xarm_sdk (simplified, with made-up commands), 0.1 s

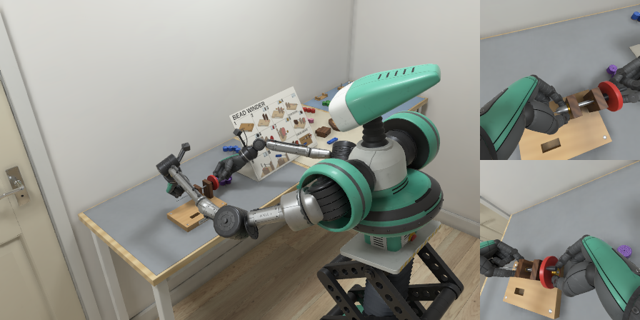R 656 128 878, -16 89 -43, 93 0 -36, 4, tips 13 33 124, 16 60 125, 7 44 63, -10 41 57, -22 41 51. L 656 249 878, -30 -50 -81, -94 0 34, 1, tips 17 -36 124, 19 -60 125, 7 -45 63, -10 -43 56, -22 -42 50. Base. Camera -470 1009 1773, 65 -58 -50, -69 -72 -6
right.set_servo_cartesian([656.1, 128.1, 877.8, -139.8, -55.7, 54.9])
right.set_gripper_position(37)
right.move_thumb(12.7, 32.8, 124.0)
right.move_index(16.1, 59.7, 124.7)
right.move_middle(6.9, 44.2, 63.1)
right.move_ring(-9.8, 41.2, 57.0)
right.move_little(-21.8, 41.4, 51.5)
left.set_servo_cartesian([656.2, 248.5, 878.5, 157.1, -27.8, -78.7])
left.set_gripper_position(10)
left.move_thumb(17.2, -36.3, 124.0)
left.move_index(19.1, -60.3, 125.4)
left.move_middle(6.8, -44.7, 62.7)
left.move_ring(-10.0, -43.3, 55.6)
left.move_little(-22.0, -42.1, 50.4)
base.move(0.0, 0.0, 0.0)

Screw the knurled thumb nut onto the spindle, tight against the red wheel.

right.set_servo_cartesian([655.5, 129.4, 878.0, -139.7, -55.8, 54.9])
right.set_gripper_position(0)
right.move_thumb(13.7, 36.8, 123.0)
right.move_index(16.1, 56.7, 123.7)
right.move_middle(6.9, 44.2, 64.1)
right.move_ring(-9.9, 41.2, 57.2)
right.move_little(-21.4, 41.2, 51.5)
left.set_servo_cartesian([656.2, 247.6, 878.9, 157.3, -28.1, -79.0])
left.set_gripper_position(0)
left.move_thumb(17.2, -42.4, 122.0)
left.move_index(18.1, -54.3, 123.4)
left.move_middle(6.8, -44.7, 62.6)
left.move_ring(-10.1, -43.5, 55.5)
left.move_little(-21.6, -42.1, 50.3)
